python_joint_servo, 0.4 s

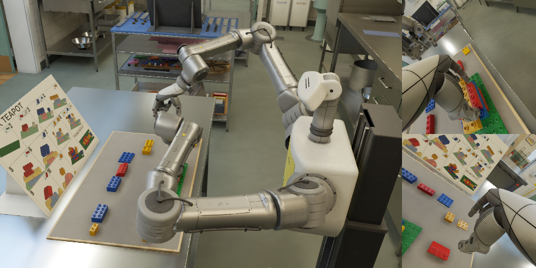R joints 126 78 -112 108 -88 56 -127, 592 -232 1007, 1 0 -100, 100 4 1, 39, tips 12 13 134, 16 89 136, 7 47 80, -11 43 71. L joints 85 45 -62 123 91 -61 12, 503 -58 930, 0 0 -100, -8 100 0, 44, tips 12 -10 134, 17 -92 135, 7 -48 68, -11 -46 60. Torso joints 546. Base. Camera 242 1046 1702, 14 -85 -50, -98 -18 3
right.servo_j([2.202, 1.356, -1.957, 1.884, -1.534, 0.978, -2.221])
right.gripper.move(0.039)
right.move_thumb(0.012, 0.013, 0.134)
right.move_index(0.016, 0.089, 0.136)
right.move_middle(0.007, 0.047, 0.080)
right.move_ring(-0.011, 0.043, 0.071)
left.servo_j([1.478, 0.790, -1.077, 2.151, 1.592, -1.056, 0.207])
left.gripper.move(0.044)
left.move_thumb(0.012, -0.010, 0.134)
left.move_index(0.017, -0.092, 0.135)
left.move_middle(0.007, -0.048, 0.068)
left.move_ring(-0.011, -0.046, 0.060)
torso.move(0.546)
base.move(0.000, 0.000, 0.000)

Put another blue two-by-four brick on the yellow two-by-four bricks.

right.servo_j([2.180, 1.075, -1.917, 1.718, -1.508, 0.975, -2.099])
right.gripper.move(0.040)
right.move_thumb(0.013, 0.012, 0.134)
right.move_middle(0.007, 0.047, 0.079)
right.move_ring(-0.011, 0.044, 0.071)
left.servo_j([1.452, 0.904, -0.999, 2.025, 1.777, -1.120, -0.052])
left.gripper.move(0.047)
left.move_thumb(0.012, -0.008, 0.134)
left.move_index(0.017, -0.094, 0.135)
left.move_middle(0.007, -0.047, 0.074)
left.move_ring(-0.011, -0.043, 0.068)
